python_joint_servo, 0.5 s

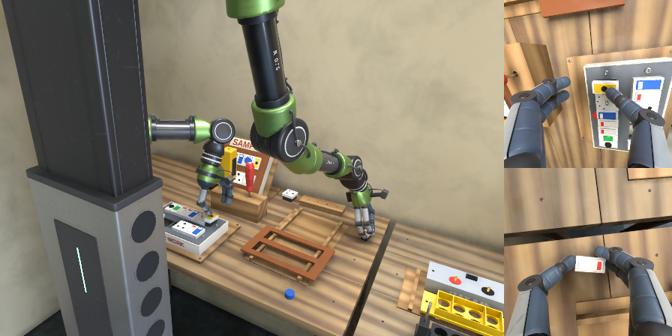R joints 18 10 58 -18 -30 167, 513 -439 31, -12 -41 -91, -99 4 11, 32, tips 0 -25 144, 12 18 145, -12 30 147. L joints -45 -8 95 19 -109 35, 281 -15 100, 18 -9 -98, -96 20 -19, 52, tips 0 35 145, 12 -34 147, -12 -35 147. Torso joints 825. Base. Camera -527 -574 676, 80 44 -41, 49 -87 3
right.servo_j([0.309, 0.180, 1.008, -0.316, -0.525, 2.919])
right.gripper.move(0.032)
right.move_thumb(0.000, -0.025, 0.144)
right.move_index(0.012, 0.018, 0.145)
right.move_middle(-0.012, 0.030, 0.147)
left.servo_j([-0.789, -0.145, 1.659, 0.325, -1.905, 0.610])
left.gripper.move(0.052)
left.move_thumb(0.000, 0.035, 0.145)
left.move_index(0.012, -0.034, 0.147)
left.move_middle(-0.012, -0.035, 0.147)
torso.move(0.825)
base.move(0.000, 0.000, 0.000)

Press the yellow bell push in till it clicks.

right.gripper.move(0.016)
right.move_thumb(0.000, -0.014, 0.141)
right.move_index(0.012, 0.015, 0.144)
right.move_middle(-0.012, 0.014, 0.143)
left.servo_j([-0.837, -0.101, 1.553, 0.260, -1.868, 0.670])
